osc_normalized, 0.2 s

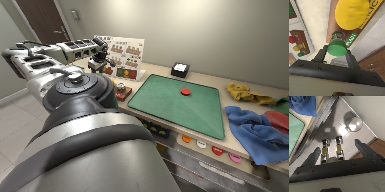R 372 -156 316, 0 0 -100, 0 -100 0, 110. L 77 741 101, -27 33 -90, -76 -65 0, 58. Base. Head 63 42. Camera 79 74 439, 34 66 -67, 89 -46 0

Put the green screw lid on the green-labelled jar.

[0.000, 0.000, 0.000, 0.000, 0.000, 0.000, -1.00, -0.012, 0.019, -0.002, -0.104, -0.079, 0.001, 0.15, 0.000, 0.000, 0.000, 0.000, 0.000]
